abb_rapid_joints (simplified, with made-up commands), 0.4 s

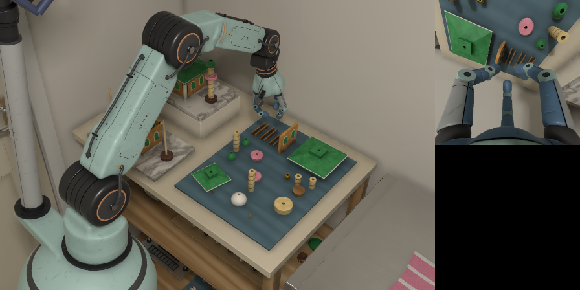R joints -3 30 83 -9 50 -77, 592 1 155, 17 -10 -98, 10 99 -9, 30, tips 0 -23 147, 20 12 146, -20 11 147. Torso joints 279. Base. Camera -419 -787 1180, 52 53 -67, 71 -70 0
MoveAbsJ [-2.7,30.1,83.4,-8.8,49.7,-76.7], v10, fine, tool0;
g_MoveTo 29.8;
Set_thumb [0.0,-22.9,146.8];
Set_index [19.7,11.6,146.3];
Set_middle [-20.1,11.3,146.9];
Set_torso [279.0];
Set_base [0.0,0.0,0.0];

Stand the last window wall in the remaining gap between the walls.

MoveAbsJ [0.8,36.6,79.7,-5.9,44.8,-90.1], v200, fine, tool0;
Set_thumb [0.0,-23.0,146.9];
Set_index [20.1,11.9,146.3];
Set_middle [-20.0,11.2,147.0];
Set_base [0.1,0.0,0.0];
